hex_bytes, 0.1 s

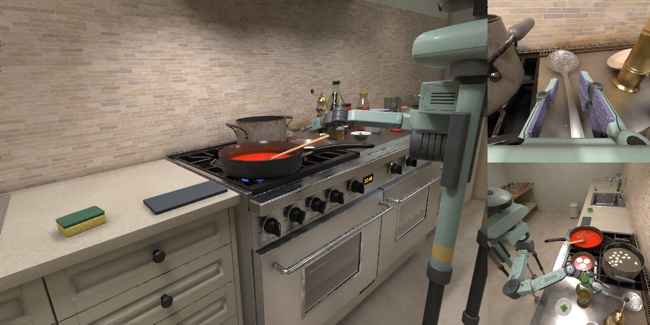R 323 241 1424, -40 34 85, 91 0 42, 36. Base. Camera 1224, -2 27 96, 100 6 0

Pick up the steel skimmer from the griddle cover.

7AC81282F80A81E7FFB3B800800800
